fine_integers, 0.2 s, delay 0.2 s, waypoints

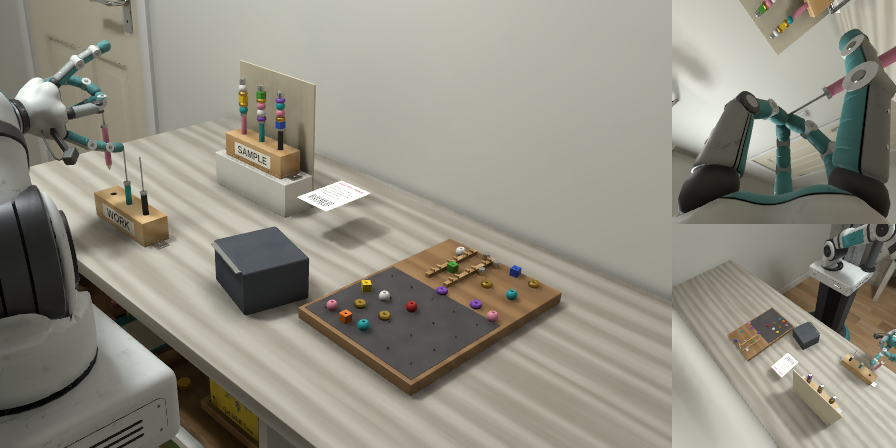R 464 577 236, 100 9 2, -9 100 0, 0, tips 0 -6 133, 89 -29 145, 6 6 134, -6 6 134, -89 -29 145. Base. Camera -111 -565 622, 64 62 -46, 71 -70 3
46366,57727,23586,-712,15499,670,0,0,-605,13340,8936,-2942,14465,607,573,13377,-558,605,13426,-8947,-2900,14474,0,0,0

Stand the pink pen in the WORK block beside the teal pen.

46366,57727,19986,-692,15560,634,0,0,795,12040,8937,-2940,14462,-386,-508,12188,342,-695,12126,-9011,-2944,14440,2,6,2
